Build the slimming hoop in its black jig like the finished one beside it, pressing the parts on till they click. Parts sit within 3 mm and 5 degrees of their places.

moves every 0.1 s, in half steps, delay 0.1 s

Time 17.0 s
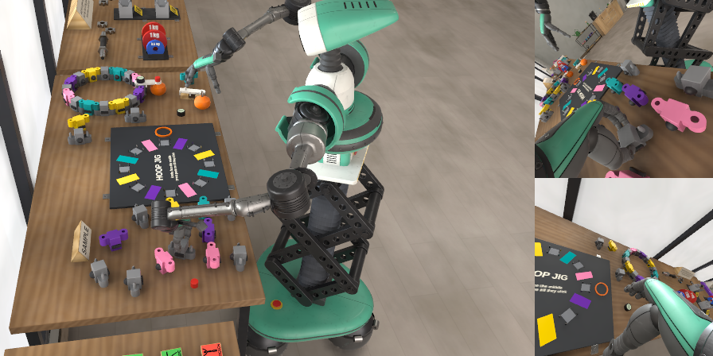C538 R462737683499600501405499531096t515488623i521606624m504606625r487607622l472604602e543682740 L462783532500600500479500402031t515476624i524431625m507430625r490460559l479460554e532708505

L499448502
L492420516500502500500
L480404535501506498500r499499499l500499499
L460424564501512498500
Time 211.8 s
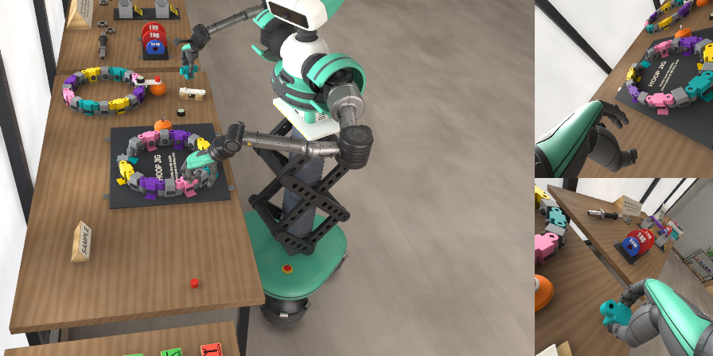C538 R437769791500600500450500587030t515523624i524569626m506569625r490541557l478541552e526704804 L472757573499600501596501471045t516483624i524424625m506424625r490460566l479461559e578708559

R477440410500484500500
R470470390500480500500r500502499l500501499
R469490382501480498500
R470500379501480498500
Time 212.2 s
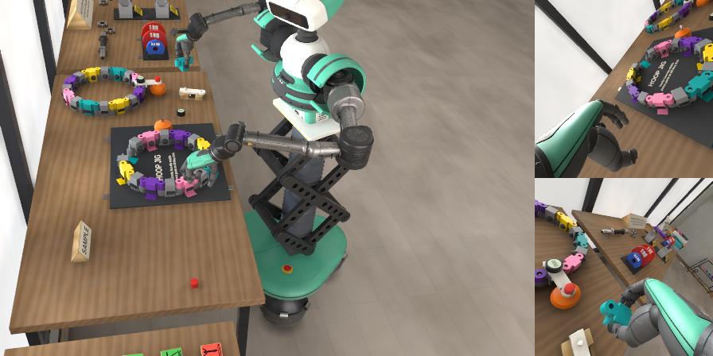C538 R432759771499600500441500580030t515523624i524569626m506569625r490543556l478542551e512704803 L472757573499600501596501471045t516483624i524424625m506424625r490460566l479461559e578708559

R470500379498480499500
R472500379498480499500
R471498381500480500500
R469498381500480500500
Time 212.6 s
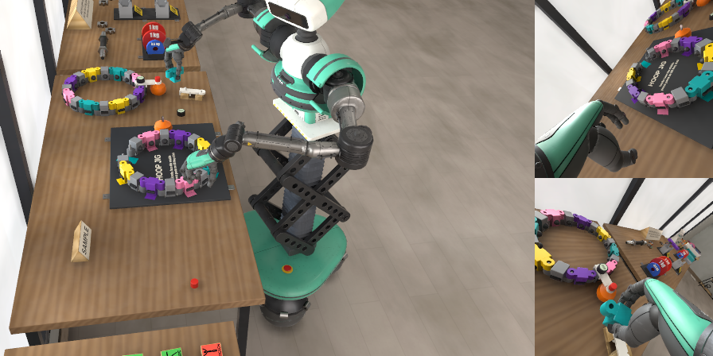C538 R426759749500600500431500572030t515523624i524569626m506569625r490543556l478542551e496703799 L472757573499600501596501471045t516483624i524424625m506424625r490460566l479461559e578708559

R470500379500480500500
R470500379497480501500e409494430
R469498381497480501500
R469496381500478500500
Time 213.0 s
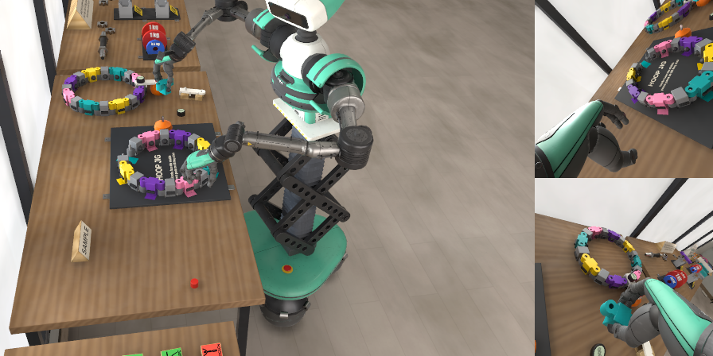C538 R419759720500600500420500560030t515523624i524569626m506569625r490543556l478542551e470702781 L472757573500600501596501471045t516483624i524424625m506424625r490460566l479461559e578708559

R472500379500478500500
R470500379499480502500
R469498381497480501500e450494409
R469498381498480499500e456492403
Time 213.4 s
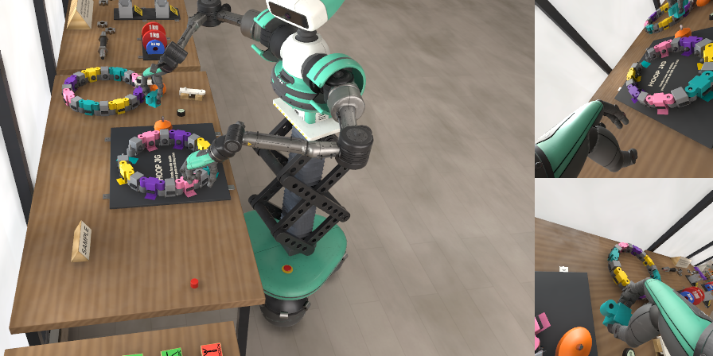C538 R413759697500600500413500549030t515523624i524569626m506569625r490543556l478542551e460703767 L472757573500600501596501471045t516483624i524424625m506424625r490460566l479461559e578708559

R469498381500480500500e464496400
R470498379499478502500e473500399
R470498379499478502500e481500400
R469498381497480501500e488502394
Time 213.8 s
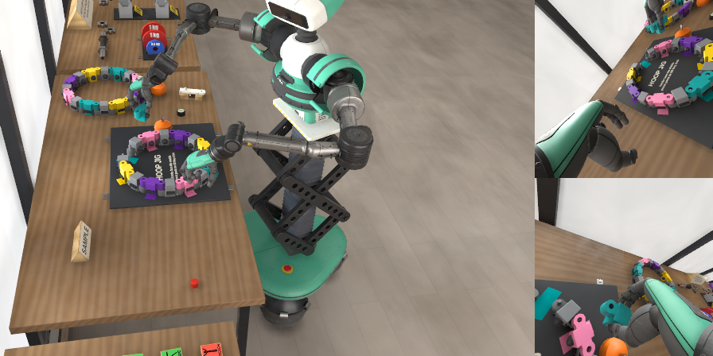C538 R407759671501600501406501535030t515523624i524569626m506569625r490543556l478542551e452702745 L472757573499600501596501471045t516483624i524424625m506424625r490460566l479461559e578708559

R469502382497480501500e496506395
R472524397497482501500e504514407
R478552418499486502500
R486562454499492502500
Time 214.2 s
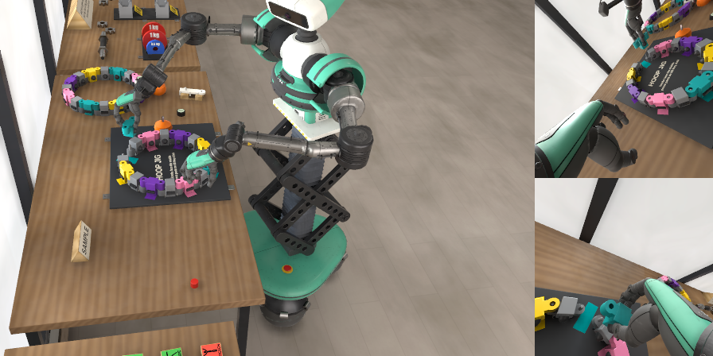C538 R401762644502600501402501520030t515523624i524569626m506569625r490543556l478542551e451705719 L472757573499600501596501471045t516483624i524424625m506424625r490460566l479461559e578708559

R493556484
R497534503
hold
hold
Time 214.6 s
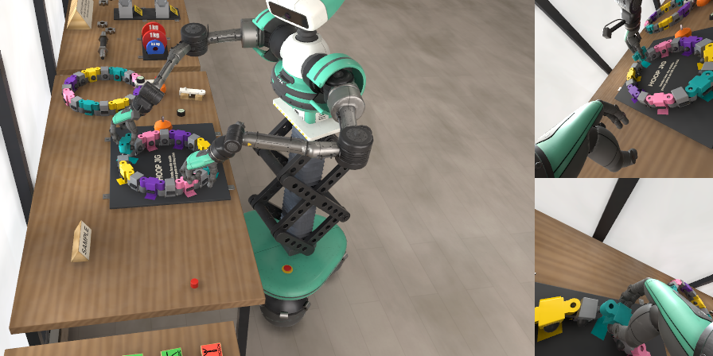C538 R400772640501600501402501518030t515523624i524569626m506569625r490543556l478542551e452709716 L472757573500600501596501471045t516483624i524424625m506424625r490460566l479461559e578708559

hold
R500500500
hold
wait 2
R500502500497500501500
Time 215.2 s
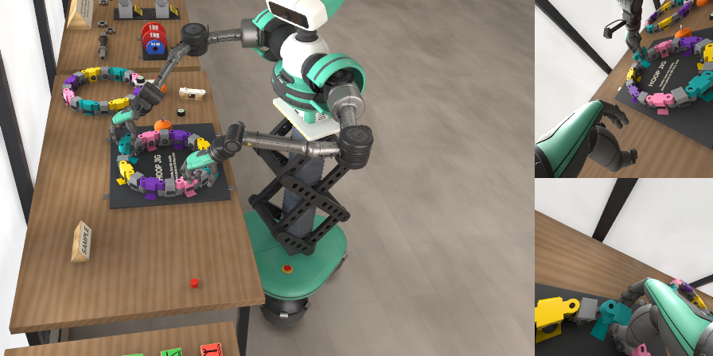C538 R399772641501600500402501518030t515523624i524569626m506569625r490543556l478542551e452709716 L472757573500600501596501471045t516483624i524424625m506424625r490460566l479461559e578708559

R501506498
R501512498
R501516498
R500520500
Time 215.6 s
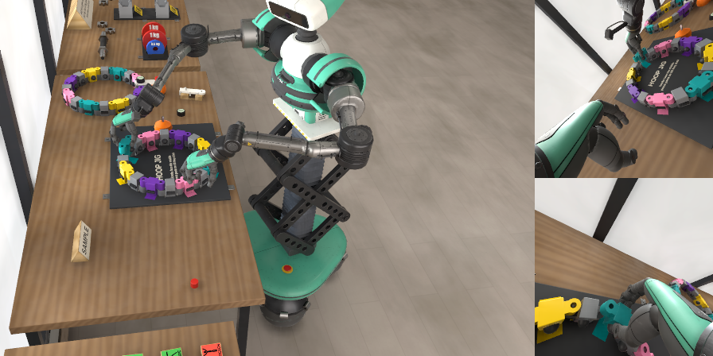C538 R399774640500600499402500518030t515523624i524569626m506569625r490543556l478542551e452710716 L472757573499600501596501471045t516483624i524424625m506424625r490460566l479461559e578708559

R500520500
R499514502
hold
hold
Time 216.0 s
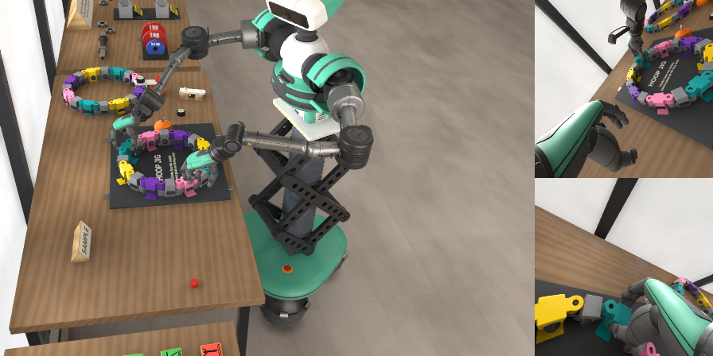C538 R399777640500600499402500518030t515523624i524569626m506569625r490543556l478542551e453712716 L472757573499600501596501471045t516483624i524424625m506424625r490460566l479461559e578708559

hold
R500506500t503532489i498483495m500486495
R500514500t504534487i498482494m499484494
R501520503t504536487i497481494m499483494
R502520507
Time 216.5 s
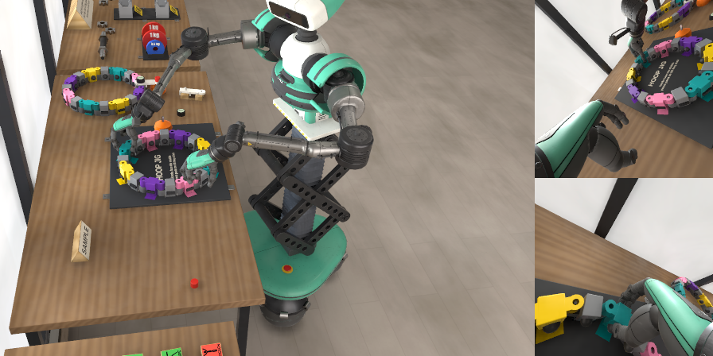C538 R399779640500600499402500518030t515524624i524568626m507569625r490543556l478542551e453712715 L472757573499600501596501471045t516483624i524424625m506424625r490460566l479461559e578708559

R502520512
R502528516500500500500e498504510
R503536519
R504542523
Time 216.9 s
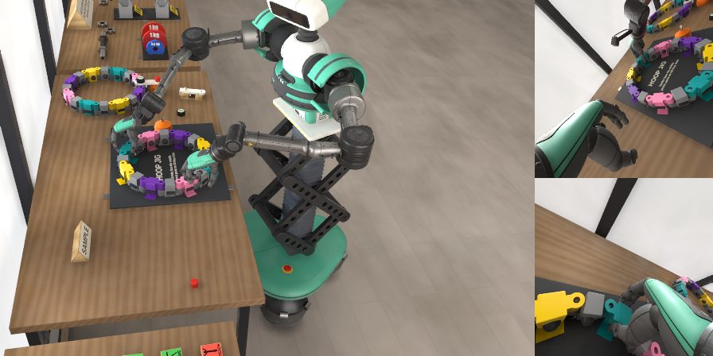C538 R399780640499600498402499517030t516524624i523568625m506568625r490543556l478542551e453713716 L472757573499600501596501471045t516483624i524424625m506424625r490460566l479461559e578708559

R504544523
R503542520
hold
hold
R501520509503502499500
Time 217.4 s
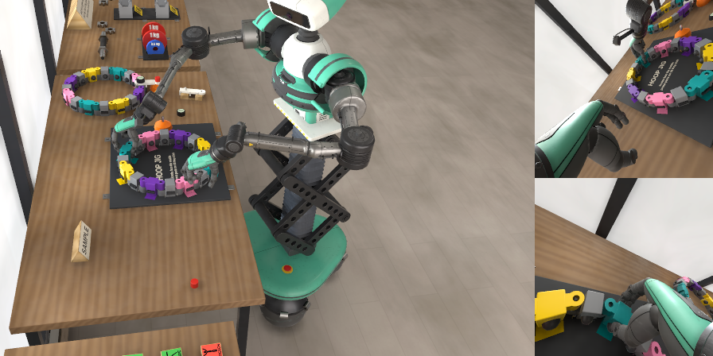C538 R400781641498600497401499517029t517524624i524569625m507568625r490543556l478542551e452713718 L473757573499600501596501471045t516483624i524424625m506424625r490460566l479461559e578708559

R501504503500500500500t501527492i498485496m499487496
R500500500t500509498i499495499m500495499
Rt501500500i500501500m501500500
Rt501499500m500501500
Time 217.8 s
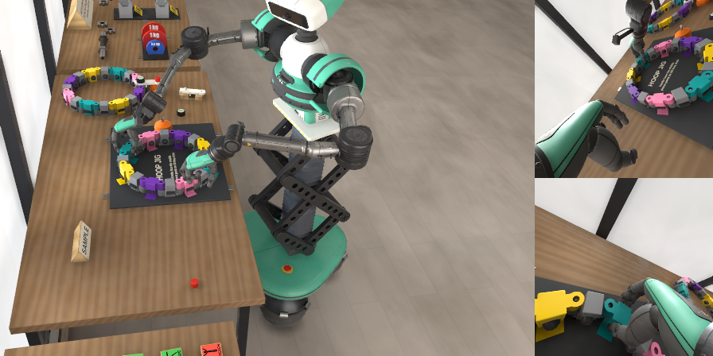C538 R399780641498600496401499516032t517522624i524570626m507569625r490543556l478542551e452713718 L472757573500600501596501471045t516483624i524424625m506424625r490460566l479461559e578708559

Rt500499500i500502500m500502500
Rt500499500i500502500m500502500
Rt499495500i500506500m500505500r500499501l500499501
Rt498495500m500506500r500499502l501498504
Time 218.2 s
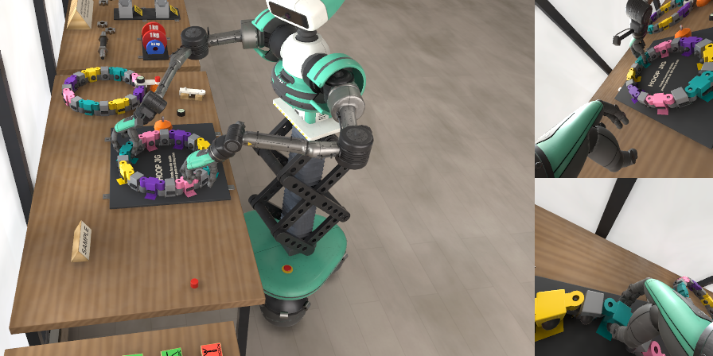C538 R400781641498600497401499517036t518521624i524572626m507572625r490543556l478542551e452713718 L472757573499600501596501471045t516483624i524424625m506424625r490460566l479461559e578708560

Rt498497500m499504500r500498506l500499503
Rr500499504l501498505
R500494500r500497504l500500503
R501472503i500499500r500498504l500500503
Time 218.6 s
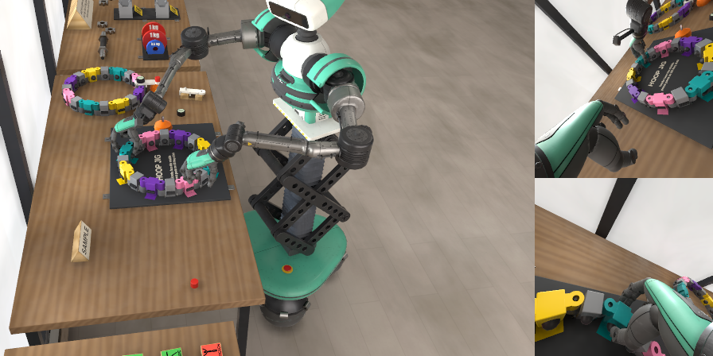C538 R400780641498600497401499517045t516517624i524577626m506577625r490541561l478540556e452713718 L472757573499600501596501471045t516483624i524424625m506424625r490460566l479461559e578708559

R503448510500496500500i500500499m500501500l500500502
R513428533500486500500e489460560
R522424564500474500500i500501500r500501501e490456601
R532448594500464500500r500501501l501500501e502468638
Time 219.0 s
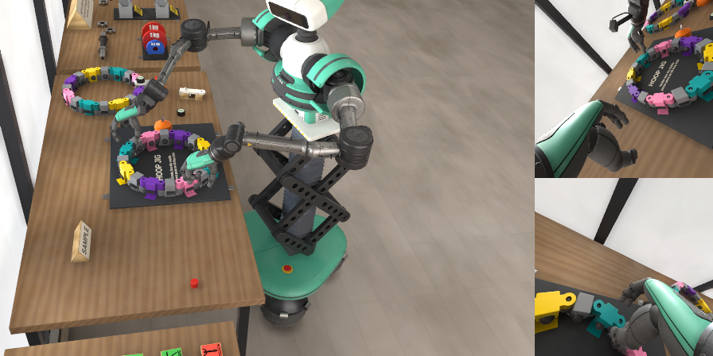C538 R401769645498600496401498510045t516517624i524577625m506577626r490539565l478540558e451708724 L472757573500600501596501471045t516483624i524424625m506424625r490460566l479461559e578708559

R537478613501456498500r500501501e518484651
R541498621501452498500e537492656
R541500619501450498500r500500501l500499501
R543502620501450498500
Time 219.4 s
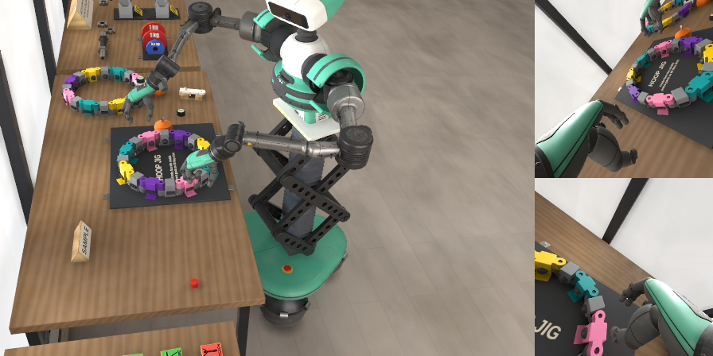C538 R409764669499600496402498478046t516517624i524577626m506578626r490540566l479540559e454703754 L472757573499600501596501471045t516483624i524424625m506424625r490460566l479461559e578708559

R543500620501450498500
R543502620501452498500
R541502619501452498500
R541500621500450500500
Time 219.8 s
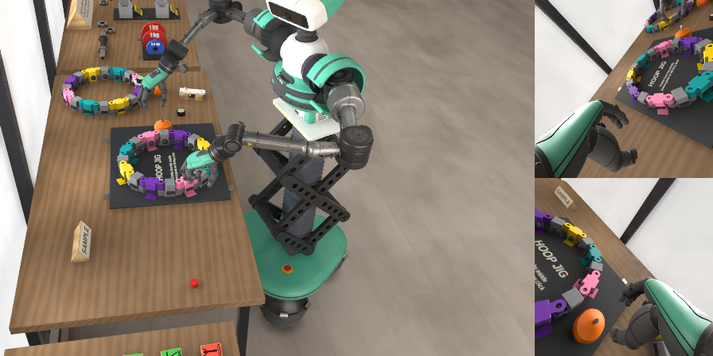C538 R417764694500600498416499446046t516517624i524577626m506578626r490540566l479539560e471704782 L472757573499600501596501471045t516483624i524424625m506424625r490460566l479461559e578708559

R539500620500450500500
R539500620500452500500
R539500619500452500500e598506541
R539500620502450501500e588514528
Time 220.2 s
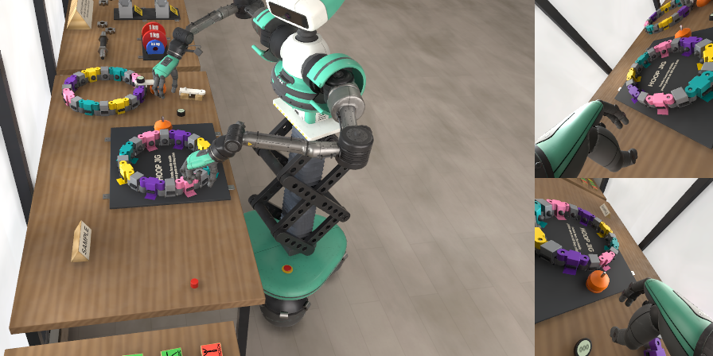C538 R426764719500600499440499420046t516517624i524577626m506578626r490540566l479539560e495703798 L472757573499600501596501471045t516483624i524424625m506424625r490460566l479461559e578708559

R539500620500450500500e578516520
R539500620500450500500e564516512
R539502620500452500500
R537520613500454500500
